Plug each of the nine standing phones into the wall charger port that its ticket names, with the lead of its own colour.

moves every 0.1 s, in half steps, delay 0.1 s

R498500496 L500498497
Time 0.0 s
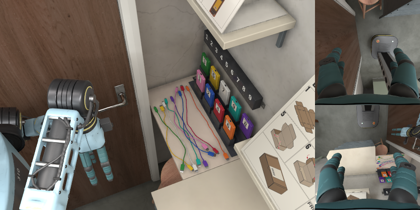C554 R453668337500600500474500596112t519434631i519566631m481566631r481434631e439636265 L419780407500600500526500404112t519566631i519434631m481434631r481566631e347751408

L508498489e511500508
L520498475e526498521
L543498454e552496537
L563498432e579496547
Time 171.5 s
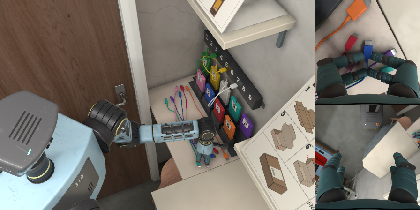C554 R468671278500600500549501587112t519434631i519566631m481566631r481434631e408639237 L532813410502600499472500404010t519513608i519487608m481492605r481506605e454757404

L497464500i500509496m500501500r500499500
L496472499t500491495i500514491m500506496r500494496
L497482500t500487490i500520484m500512490r500488490
L498490499t500486489i500521481m500513488r500487488
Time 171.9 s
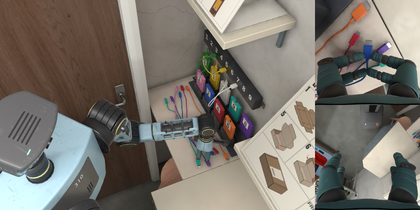C554 R468671278500600500549500587112t519434631i519566631m481566631r481434631e408639237 L532807410502600500471500404010t519513609i519487609m481493606r481506606e454757405

L498494499
Lm500513489
hold
hold
L493480500501500498500
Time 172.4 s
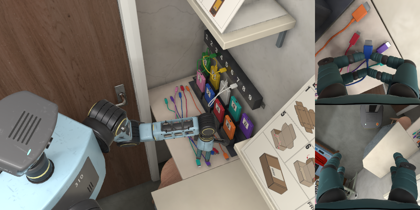C554 R468671278500600500549500587112t519434631i519566631m481566631r481434631e408639237 L532806410502600500471500404009t519512608i519487609m481493605r481505606e454756405

L486458502505500496500
L474426509511496491500e470494515
L463402520517492487500
L451386541520486482500
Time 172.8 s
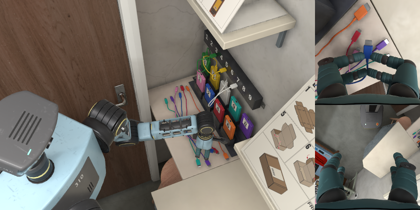C554 R468671278500600500549501587112t519434631i519566631m481566631r481434631e408639237 L530799411505600503472505404009t519512608i519487609m481493605r481505606e450756407

L444380561524482480500
L443380580524480477500
L444384592524478477500
L445390604524478477500
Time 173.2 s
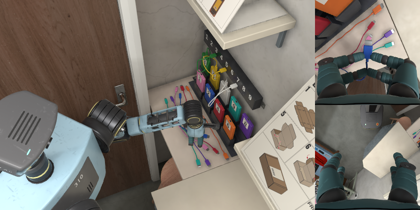C554 R468671278500600500549501587112t519434631i519566631m481566631r481434631e408639237 L523782419515598514481517403009t519512608i519487609m481493605r481505606e443754409

L448394610522476476500
L449398616521476478500e468482521
L451402620519476477500
L454404622518476478500
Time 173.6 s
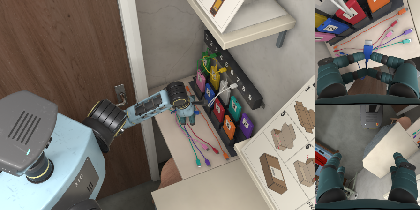C554 R468671278500600500549500587112t519434631i519566631m481566631r481434631e408639237 L515765436525593527497529404009t519512608i519487609m481493605r481505606e436752411

L458406625517476480500
L460406624515476479500
L465408620514476480500
L467412614511476481500
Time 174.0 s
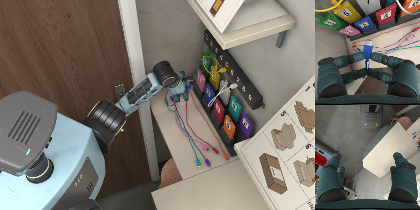C554 R468671278500600500549500587112t519434631i519566631m481566631r481434631e408639237 L509750456531587538512536408009t519512608i519487609m481493605r481505606e435750415

L470416607510478483500e519474543
L475418597510478483500
L478420585509480484500
L484422567509482484500
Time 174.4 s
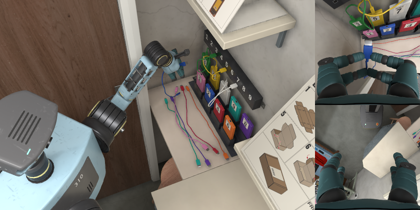C554 R468671278500600500549500587112t519434631i519566631m481566631r481434631e408639237 L505736474535581547527539412009t519512608i519487609m481493605r481505606e439746422

L488426551507486487500
L491436530504490491500
L495448514503494495500
L497466505
